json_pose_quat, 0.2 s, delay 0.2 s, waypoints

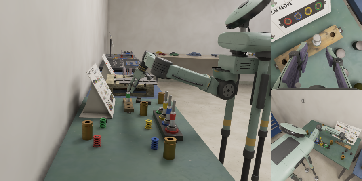R 682 -385 123, 36 -21 -91, -50 -87 1, 42. Base. Camera 806 1280 485, -9 -97 -22, -100 8 5
{"arm": {"position": [0.682, -0.385, 0.123], "rotation": [0.058, 0.944, -0.252, 0.207], "gripper": 0.042}, "base": [0.000, 0.000, 0.000]}

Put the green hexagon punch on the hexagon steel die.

{"arm": {"position": [0.708, -0.400, 0.069], "rotation": [0.059, 0.943, -0.252, 0.209]}}
